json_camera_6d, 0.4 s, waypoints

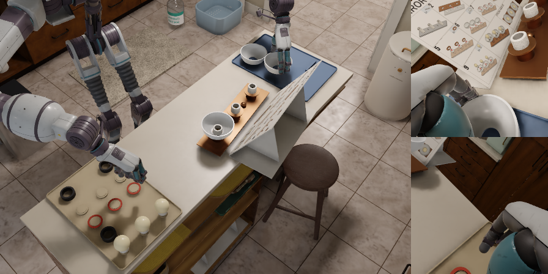R -263 140 1401, 2 63 78, 93 26 -24, 36, tips 21 19 154, 21 97 154, 9 55 93. L 331 -348 1811, 0 63 78, -20 -76 62, 119, tips 21 16 151, 30 -130 153, 5 -126 155. Camera 1267, 0 -63 -78
{"right": {"position": [-0.263, 0.140, 1.401], "rotation": [0.354, -0.733, 0.580, 0.935, 0.264, -0.237], "gripper": 0.036, "thumb": [0.021, 0.019, 0.154], "index": [0.021, 0.097, 0.154], "middle": [0.009, 0.055, 0.093]}, "left": {"position": [0.331, -0.348, 1.811], "rotation": [-0.980, 0.155, -0.125, -0.199, -0.760, 0.619], "gripper": 0.119, "thumb": [0.021, 0.016, 0.151], "index": [0.030, -0.130, 0.153], "middle": [0.005, -0.126, 0.155]}}

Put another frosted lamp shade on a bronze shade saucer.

{"right": {"position": [-0.264, 0.140, 1.401], "rotation": [0.354, -0.733, 0.580, 0.935, 0.264, -0.238], "gripper": 0.036, "thumb": [0.022, 0.019, 0.154], "index": [0.021, 0.097, 0.155], "middle": [0.009, 0.054, 0.093]}, "left": {"position": [0.290, -0.344, 1.725], "rotation": [-0.967, 0.199, -0.159, -0.255, -0.748, 0.612], "gripper": 0.109, "thumb": [0.021, -0.001, 0.155], "index": [0.030, -0.119, 0.157], "middle": [0.005, -0.125, 0.155]}}
